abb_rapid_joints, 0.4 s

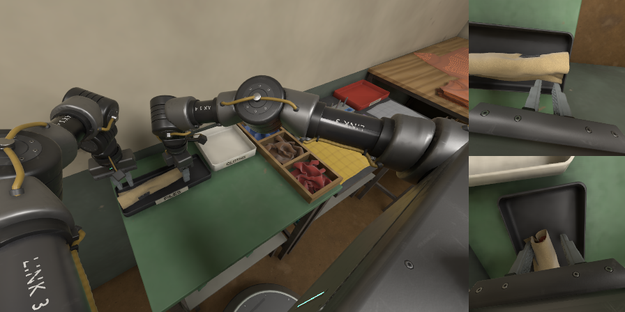R joints 91 -20 -131 35 -64 33 63, 621 24 20, 0 0 -100, -100 0 0, 50. L joints 94 10 -116 51 -72 18 122, 662 199 49, 0 0 -100, 21 98 0, 21. Torso joints 752. Base. Camera 162 175 615, 52 -43 -74, -60 -80 5
T_ROB_R: MoveAbsJ [90.8,-20.4,-130.8,35.2,-64.0,33.2,63.3], vmax, fine, tool0;
T_ROB_R: g_MoveTo 50.4;
T_ROB_L: MoveAbsJ [93.7,9.7,-115.5,51.0,-72.3,18.2,121.5], vmax, fine, tool0;
T_ROB_L: g_MoveTo 21.5;
Set_torso [752.4];
Set_base [0.0,0.0,0.0];

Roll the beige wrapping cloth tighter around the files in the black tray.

T_ROB_R: MoveAbsJ [90.7,-20.5,-130.9,35.1,-64.0,33.2,63.3], vmax, fine, tool0;
T_ROB_L: MoveAbsJ [91.6,9.1,-114.7,48.8,-72.2,17.0,125.2], vmax, fine, tool0;
